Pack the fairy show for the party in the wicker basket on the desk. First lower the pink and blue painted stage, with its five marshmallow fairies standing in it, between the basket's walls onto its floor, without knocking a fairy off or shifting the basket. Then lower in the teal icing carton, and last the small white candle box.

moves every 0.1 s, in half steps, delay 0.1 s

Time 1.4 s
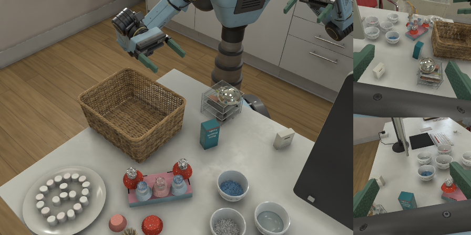C545 R495643453569526433431495427110e453681543 L603627499437533430428508569110e674672560

hold
R501500496501500498500
R504502488504498498500
R507506475509496495500
R511510463516494489500
R514510460517492488500
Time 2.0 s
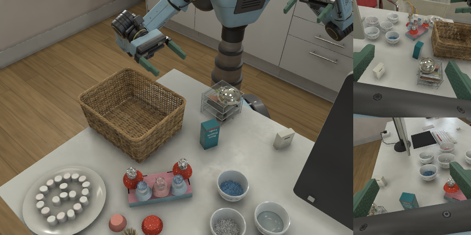C545 R496644450572527436433501426110e452680541 L603627499437533430428508569110e674672560

R510506465517494488500
R511506470517496491500
R511506473516496492500
R512506469516496492500
R514508463519498489500
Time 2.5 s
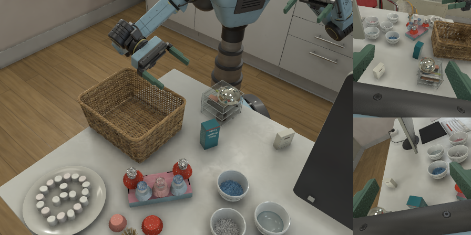C545 R499646440578529444438520424110e450674532 L603627499437533430428508569110e674672560

R514508460521498489500
R514508463523500490500
R515508461523502493500
R517506462523502493500
R515506464525502491500
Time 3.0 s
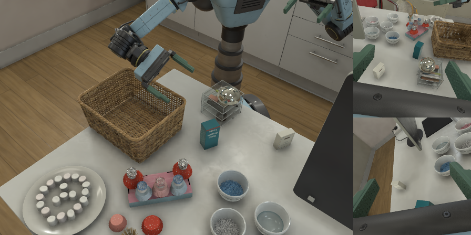C545 R504648430581533451441541430110e449666522 L603627499437533430428508569110e674672560

R516506467526504492500
R515506468524506496500
R515506471522508497500
R516506472524510498500
R516506472524510498500
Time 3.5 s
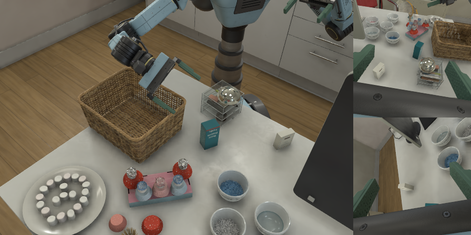C545 R508650421580540456441559445110e450658513 L603627499437533430428508569110e674672560

R515506474526512500500
R517506475527514501500
R518506476529516502500
R518508476530518503500
R519508479529520505500
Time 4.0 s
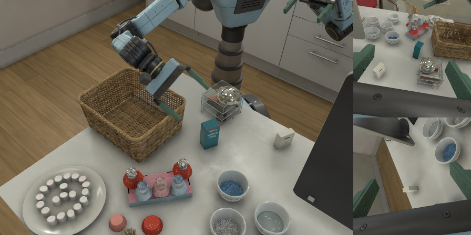C545 R513652414575552458435569470110e454652505 L603627499437533430428508569110e674672560

R518508484528522506500
R517508485528522509500
R517508485527524511500
R517508488527526514500
R517512491529530518500
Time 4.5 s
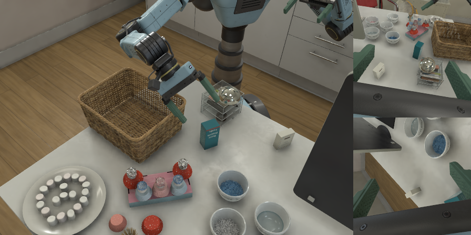C545 R518654410561569460426567503110e460648496 L603627499437533430428508569110e674672560

R516514492530534521500
R516516492530538523500
R514520495529542528500
R510522497524542531500
R507526498520542533500
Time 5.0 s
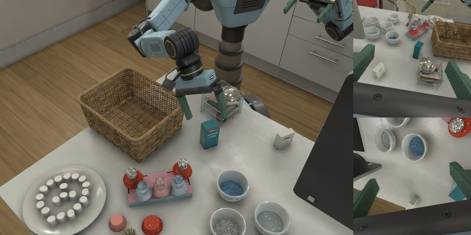C545 R522659408530589466422543545110e472643487 L603627499437533430428508569110e674672560

R502528497517540534500
R500526497511536531500
R495524496507530531500
R494522495502524527500
R494520495500520526500
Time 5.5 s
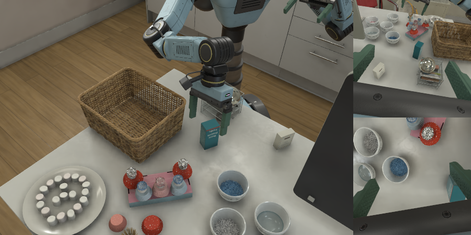C545 R522666407491596472434515573110e486639480 L603627499437533430428508569110e674672560

R492522494500520523500e526492492
R492522494498518522500e521486493
R492522491496516522500e519488495
R490522490494516524500e521488496
R490522490493514522500e523490493
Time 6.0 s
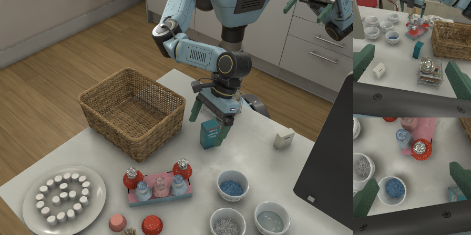C545 R519672405466590474445504584110e493637478 L603627499437533430428508569110e674672560

R489522489493514522500e525496497
R489520491492512519500e525498494
R492516491494510518500e521496499
R490518490494510518500e527500498
R487524487491510521500e534502496
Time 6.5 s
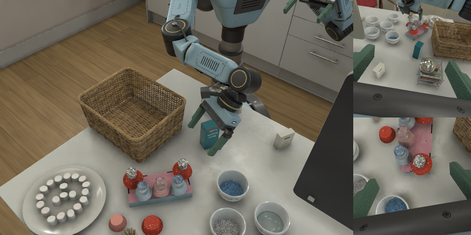C545 R517677402447580474455500590110e500635476 L603627499437533430428508569110e674672560

R488524486490510520500e535504497
R491516488492506514500e523502500
R494508495497502508500
hold
hold
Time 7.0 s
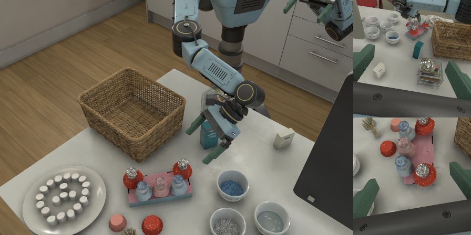C545 R514681400435571472461500592110e507636476 L603627499437533430428508569110e674672560

hold
R500506500 L500506500
R500520500e503520500 L500520500e500520503
R500536500e503536500 L500536500e502536501
R500548500e502544501 L500546500e500544500
R500546500e502544501 L500544500e499544502
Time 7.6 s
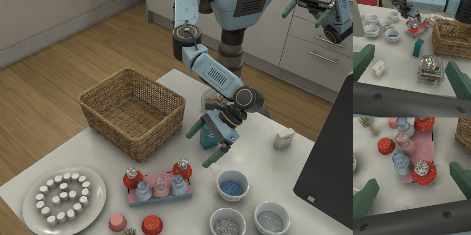C545 R514687399435571473461500592110e507640476 L603633499437533430428508569110e674676560

R500538500e500540500 L500538500e500538500
R500524500e500528500 L500524500e501526493
R500508500
hold
hold
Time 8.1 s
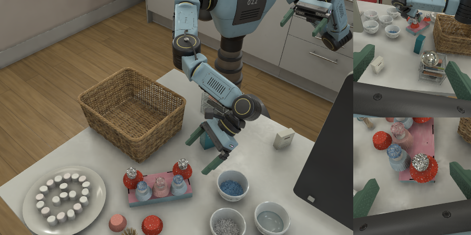C545 R514694399435571472461500592110e507649476 L603640499437533430428508569110e674684560

hold
hold
R502510501498502499500
R503522502498502496500
R503536502501500493500
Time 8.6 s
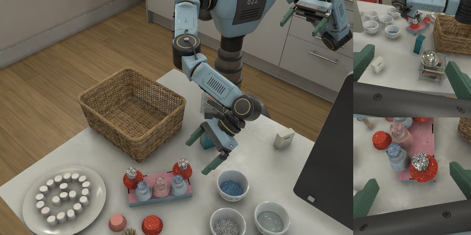C545 R514695400435571472462501592110e507649476 L603640500437533430428508569110e674684560

R502548501502500491500
R502562501500502487500
R501572498498502486500
R489568494500500490500
R485560491501500496500
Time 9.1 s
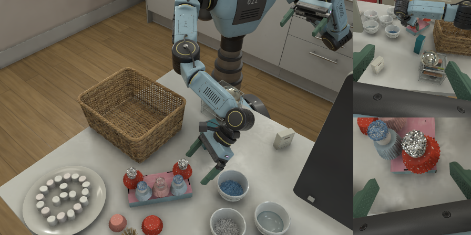C545 R514711400443577473463505593110e507655477 L603640499437533430428508569110e674684560

R480548490
R480538490
R476526492
R478518493
R479516494500500497500
